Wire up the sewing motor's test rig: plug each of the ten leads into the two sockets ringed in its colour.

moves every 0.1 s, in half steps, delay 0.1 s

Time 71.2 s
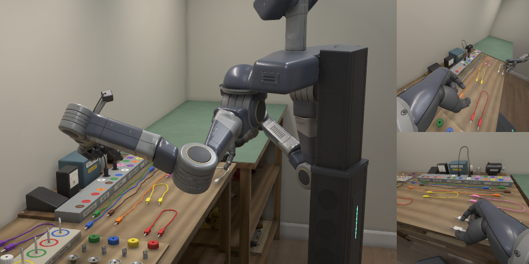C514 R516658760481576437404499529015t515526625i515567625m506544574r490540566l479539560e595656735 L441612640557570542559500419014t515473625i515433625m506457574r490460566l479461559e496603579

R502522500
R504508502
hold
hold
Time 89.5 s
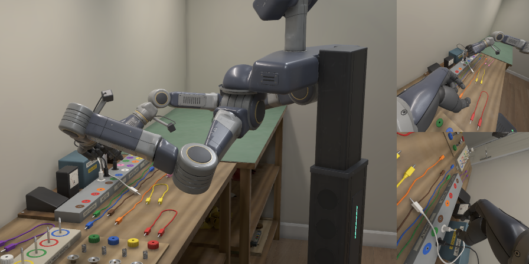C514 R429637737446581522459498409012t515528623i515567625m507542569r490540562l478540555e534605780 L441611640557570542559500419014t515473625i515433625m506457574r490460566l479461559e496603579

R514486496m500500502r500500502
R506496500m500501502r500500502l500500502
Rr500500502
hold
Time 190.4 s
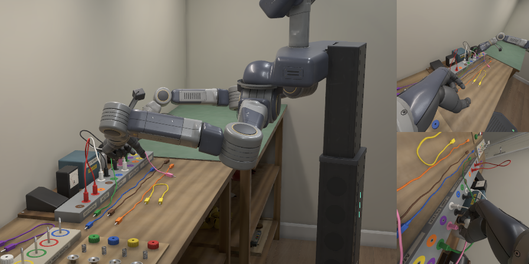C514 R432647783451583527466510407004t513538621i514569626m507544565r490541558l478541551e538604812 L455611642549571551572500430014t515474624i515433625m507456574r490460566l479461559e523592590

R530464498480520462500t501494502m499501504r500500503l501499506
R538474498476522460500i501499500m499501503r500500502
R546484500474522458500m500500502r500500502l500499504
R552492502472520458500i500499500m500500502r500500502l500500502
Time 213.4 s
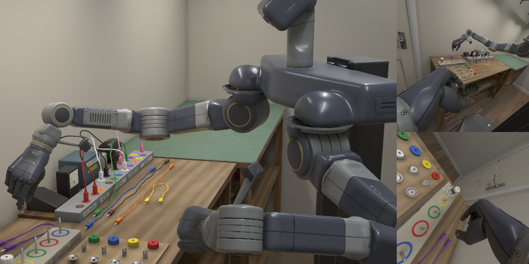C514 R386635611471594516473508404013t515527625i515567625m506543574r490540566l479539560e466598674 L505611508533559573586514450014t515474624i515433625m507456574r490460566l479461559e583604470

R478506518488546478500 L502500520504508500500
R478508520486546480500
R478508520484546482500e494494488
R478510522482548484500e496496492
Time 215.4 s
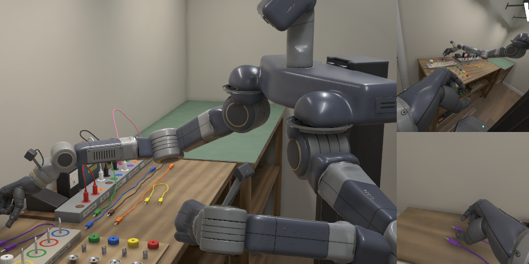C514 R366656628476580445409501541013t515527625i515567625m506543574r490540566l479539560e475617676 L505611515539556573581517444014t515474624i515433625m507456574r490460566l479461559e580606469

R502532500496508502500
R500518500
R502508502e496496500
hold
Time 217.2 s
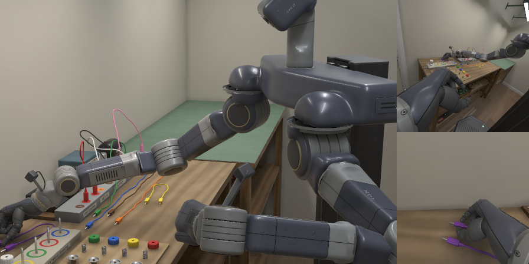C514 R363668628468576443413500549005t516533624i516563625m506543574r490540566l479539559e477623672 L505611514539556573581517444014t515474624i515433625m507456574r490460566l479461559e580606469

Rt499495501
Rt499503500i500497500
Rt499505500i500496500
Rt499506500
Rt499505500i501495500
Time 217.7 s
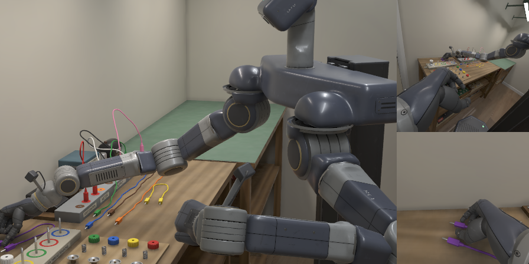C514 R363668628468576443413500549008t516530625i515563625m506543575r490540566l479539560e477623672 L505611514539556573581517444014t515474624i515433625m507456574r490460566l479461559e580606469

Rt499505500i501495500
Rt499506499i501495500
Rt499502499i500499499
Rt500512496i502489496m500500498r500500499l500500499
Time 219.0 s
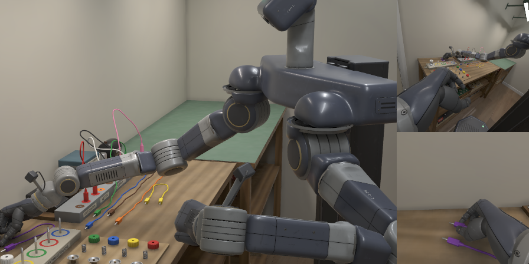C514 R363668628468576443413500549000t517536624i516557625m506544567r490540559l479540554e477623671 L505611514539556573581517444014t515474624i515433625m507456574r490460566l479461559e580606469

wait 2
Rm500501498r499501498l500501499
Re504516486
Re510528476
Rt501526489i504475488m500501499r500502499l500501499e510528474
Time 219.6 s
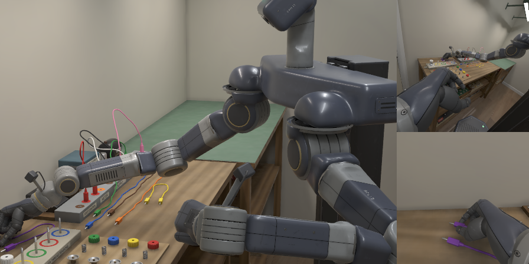C514 R363668628468576443413500549000t517536624i516557625m506544564r490541557l478541552e477624670 L505611514539556573581517444014t515474624i515433625m507456574r490460566l479461559e580606469

Rt502528487i505473486e508524474
Re506524472
Re506522472
R502500502
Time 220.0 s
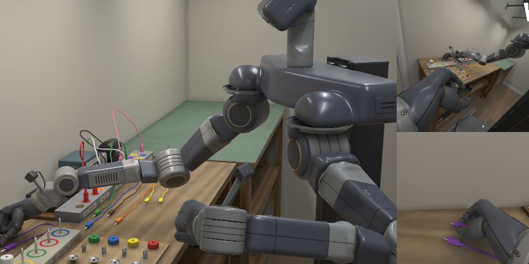C514 R363668628468576443413500549000t517536624i516557625m506545563r490543556l478542551e479630665 L505611514539556573581517444014t515474624i515433625m507456574r490460566l479461559e580606469

R502498502
R502486502
R502470500t501524490i504477489
R502446500502496500500t500516495i502485494
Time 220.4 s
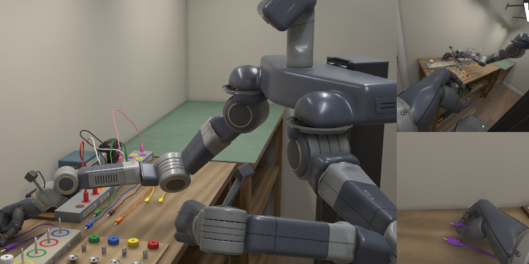C514 R363668628468576443413500549000t517536624i516557625m506545563r490543556l478542551e480632663 L505611514539556573581517444014t515474624i515433625m507456574r490460566l479461559e580606469

R502426502506492498500t500513496i502487495
R500408502512484496500
R502398500518474492500
R502390500524466490500t501515495
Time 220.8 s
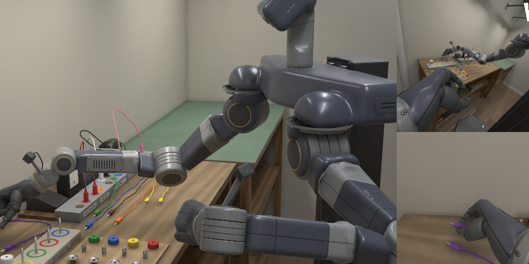C514 R364653628473579445410499544001t516535625i516557625m506545563r490543556l478542551e476627666 L505611514539556573581517444014t515474624i515433625m507456574r490460566l479461559e580606469

R504386498530462490500t501516494i502485494
R504384498532460492500t501514495i502487495
R506384496532458494500
R506386496532458498500e460394484
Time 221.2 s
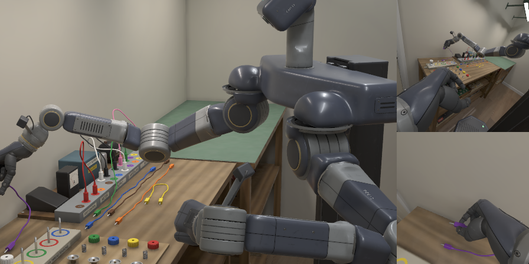C514 R365629628492591459401499517001t516535624i516557625m506545563r490543556l478542551e466608668 L505611515539556573581517444014t515474624i515433625m507456574r490460566l479461559e580606469

R506386496532460500500
R510386500534460502500
R514384498534458506500
R518384498532458508500
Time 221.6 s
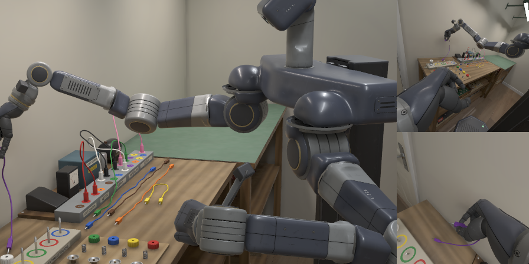C514 R366604628502598482401500485001t516535624i516557625m506545563r490543556l478542551e459586663 L505611515539556573581517444014t515474624i515433625m507456574r490460566l479461559e580606469

R522382498530460510500
R530384502530460514500
R538390504528462514500
R556412508524466514500e516462522
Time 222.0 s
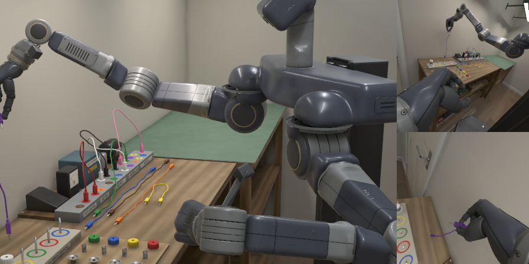C514 R370578628496600506411499455001t516535624i516557625m506545563r490543556l478542551e458567657 L505611514539556573581517444014t515474624i515433625m507456574r490460566l479461559e580606469

R578438512520470514500e520498558
R596466518516476512500t502516494i503485494e522524576
R610488520512480508500t502519493i503482493e526538578
R618500522510482508500t502522491i504479491e534540580
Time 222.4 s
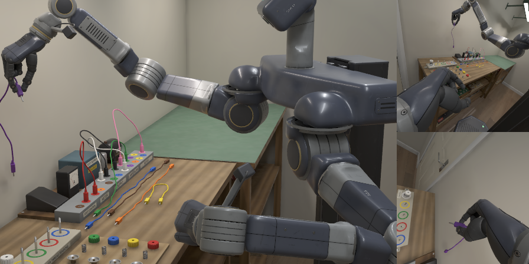C514 R386563631482596520423499436001t516536624i516557625m506545563r490543556l478542551e462565667 L505611514539556573581517444014t515474624i515433625m507456574r490460566l479461559e580606469

R624502522508484508500t502525490i504476489e542532578
R628502520508484508500t502527488i505474487e548520572
R628502520508484508500t503529487i506472486e558512572
R612502518506486506500e560500564
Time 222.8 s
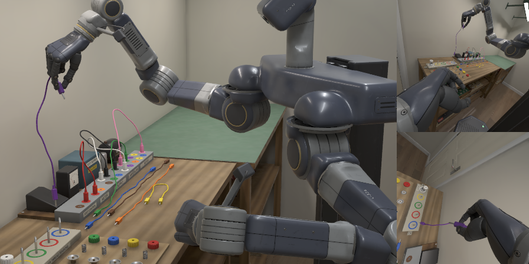C514 R412563636472593525433499426000t516536624i517557625m506545563r490543556l478542551e471572685 L505611515539556573581517444014t515474624i515433625m507456574r490460566l479461559e580606469

R588502516504488504500t503528487e550500548
R558504510502492502500e538496532
R528502504
R510500502500500500500t503525489i505475488
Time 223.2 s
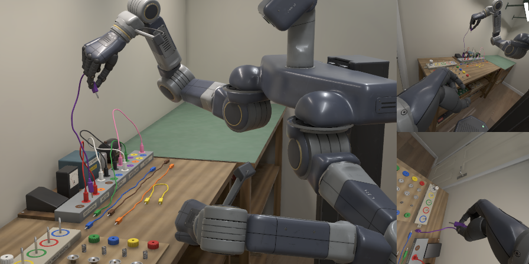C514 R431563639465590526440500420000t516537624i516557625m506545563r490543556l478542551e483572696 L505611515539556573581517444014t515474624i515433625m507456574r490460566l479461559e580606469

Rt502517494i503483493
Rt501512496i502487495
hold
hold
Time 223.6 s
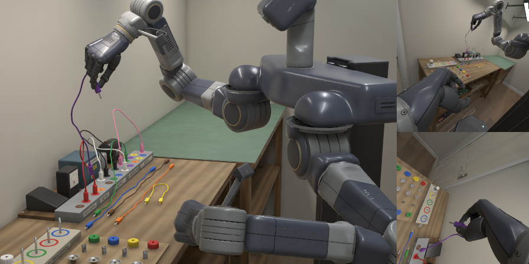C514 R432563639465590526440500420000t517536624i516557625m506545563r490543556l478542551e484571697 L505611514539556573581517444014t515474624i515433625m507456574r490460566l479461559e579606469

hold
hold
hold
hold
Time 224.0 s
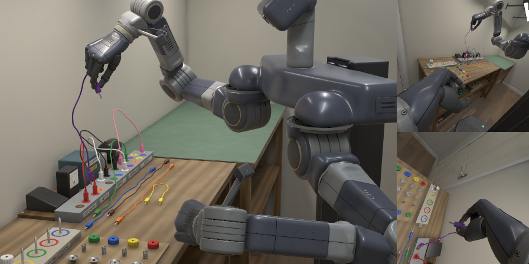C514 R432563639465590526440500420001t517536624i516557625m506545563r490543556l478542551e484571697 L505611515539556573581517444014t515474624i515433625m507456574r490460566l479461559e580606469

hold
hold
Re488510492
Re470528480
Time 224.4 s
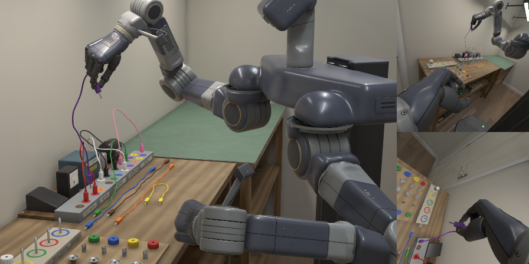C514 R432563639465590526440500420001t517536624i516557625m506545563r490543556l478542551e483571697 L505611515539556573581517444014t515474624i515433625m507456574r490460566l479461559e580606469

Re458536468
Re456536462
Re468526470
hold
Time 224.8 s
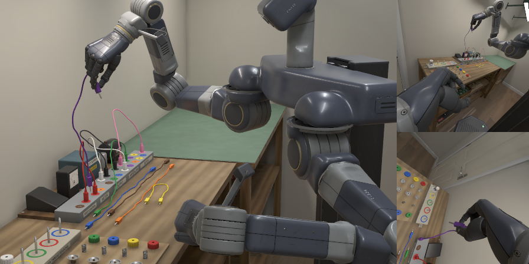C514 R432563639465590526440499420001t517536624i516557625m506545563r490543556l478542551e476578690 L505611514539556573581517444014t515474624i515433625m507456574r490460566l479461559e579606469

hold
hold
hold
hold
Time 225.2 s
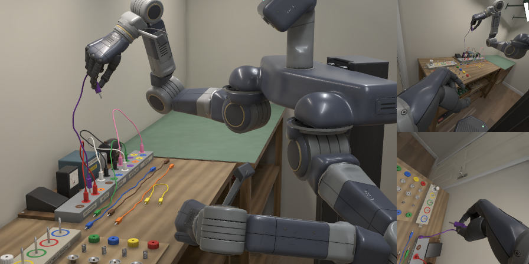C514 R432563639465590526440499420001t517536624i516557625m506545563r490543556l478542551e474579689 L505611515539556573581517444014t515474624i515433625m507456574r490460566l479461559e580606469

B500498499
B499492496
B497484491
B495476486
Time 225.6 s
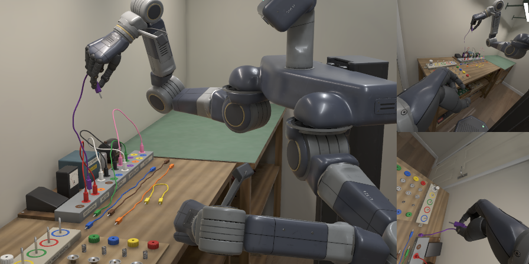C514 R432563640465590526439500420001t517536624i516557625m506545563r490543556l478542551e474579690 L504612515539556573581517444014t515474624i515433625m507456574r490460566l479461559e579606470

B493468481
B492461476
B491455473
B489449470
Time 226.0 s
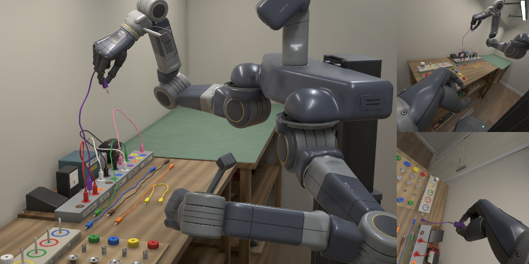C514 R434563662466590528435500424001t517536624i516557625m506545563r490543556l478542551e480579709 L499611533543556571577517439014t515474624i515433625m507456574r490460566l479461559e571606483

B488444467
B487440464
B486437462
B485434460
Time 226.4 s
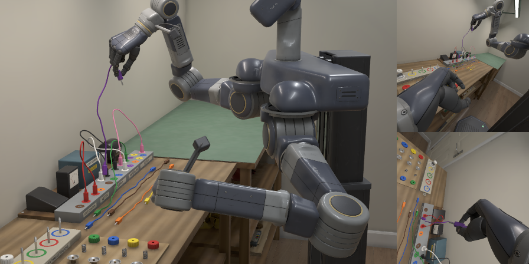C514 R441563699470590532428500431001t517536624i516557625m506545563r490543556l478542551e491579742 L493611565550556566571517432014t515474624i515433625m507456574r490460566l479461559e559606508

B485433459
B485432460
B485433460
B486435461
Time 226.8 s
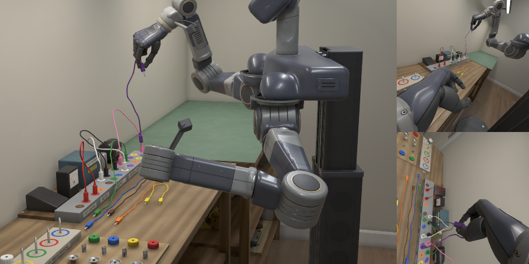C514 R452563739473590534421500439001t517536624i516557625m506545563r490543556l478542551e509579780 L489611599557556560563517424014t515474624i515433625m507456574r490460566l479461559e548606540

B486438463
R502498496 B487442465
B488446467
B490451471
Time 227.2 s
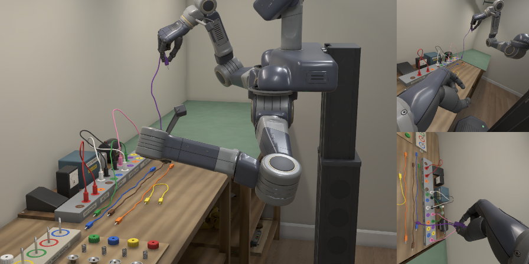C514 R472563785478590537413499450001t517536624i516557625m506545563r490543556l478542551e531579813 L490611642564556552552517416014t515474624i515433625m507456574r490460566l479461559e541606570

B491457475
B493464478
B494471482
B496479487
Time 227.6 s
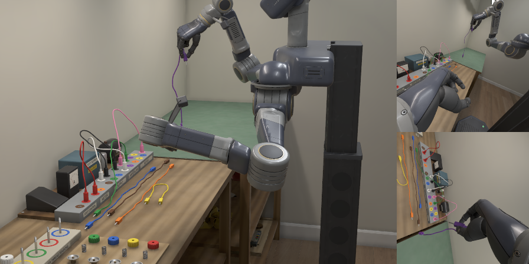C514 R487563812481590539410499457001t517536624i516557625m506545563r490543556l478542551e548579835 L494611668568557546545517412014t515474624i515433625m507456574r490460566l479461559e539606592

B498487493
hold
hold
hold
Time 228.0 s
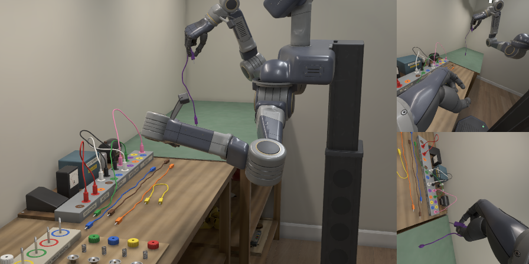C514 R493563820482590540408499460001t517536624i516557625m506545563r490543556l478542551e553579842 L496611676569557544543517411014t515474624i515433625m507456574r490460566l479461559e538606599

hold
hold
hold
hold
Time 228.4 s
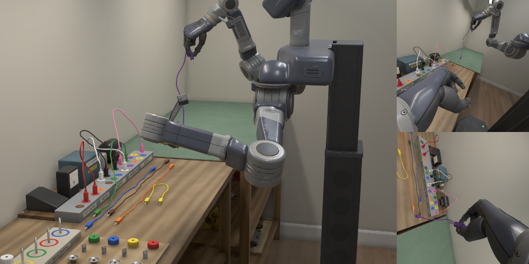C514 R492563819482590540409500460001t517536624i516557625m506545563r490543556l478542551e553579842 L495611674569556545543517411014t515474624i515433625m507456574r490460566l479461559e538606599

hold
hold
hold
R504500498e506498502
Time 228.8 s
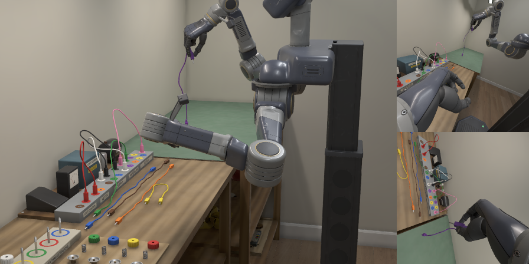C514 R492563819482590540408500460001t517536624i516557625m506545563r490543556l478542551e553579842 L495611675569556545543517411014t515474624i515433625m507456574r490460566l479461559e538606599

R504502492502498500500e512494504
R502510470504490502500e520492506
R500522444506484504500e530488508
R500532416508476506500e538478508
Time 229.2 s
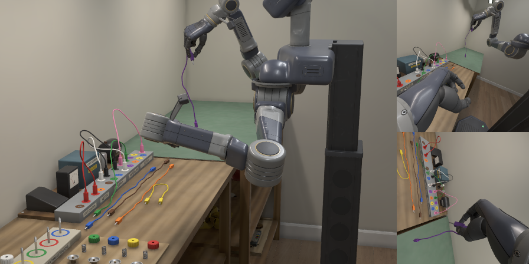C514 R492564816480589541410500457001t517536624i516557625m506545563r490543556l478542551e556578843 L495611675569556545543517411014t515474624i515433625m507456574r490460566l479461559e538606599

R500542392510470506500t501516495i503483494e524476504
R502548382510466506500t501519493i503481492e490492498
R500550380508464508500t502522491i504478490e462508492
R496554388508464510500t502525490i505476488
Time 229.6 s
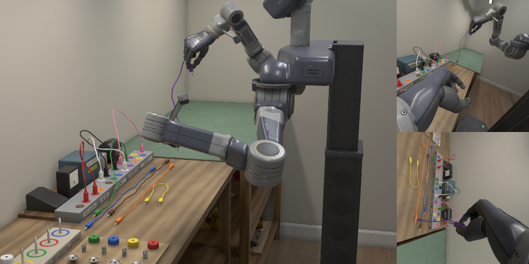C514 R491573795468585542421500439001t516536624i516557625m506545563r490543556l478542551e560574843 L495611675569556545543517411014t515474624i515433625m507456574r490460566l479461559e538606599

R494558402508466510500t503527488i506474487
R488566434506468510500t503529487i505472486e462560488 Le498500500
R482576470506472508500
R474582504504474508500
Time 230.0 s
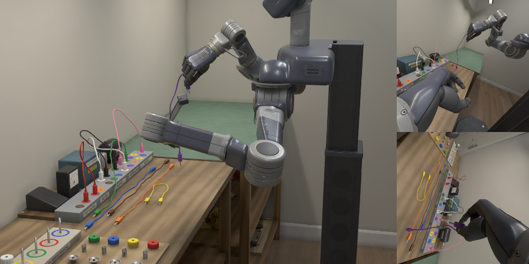C514 R488586774452580537439500421000t516536624i516556625m506545563r490543556l478542551e550581841 L495611675569556545543517411014t515474624i515433625m507456574r490460566l479461559e538606599

R466586526504476508500
R454584540504478508500
R440578548502480508500e552588488
R426574556502482508500e536564484
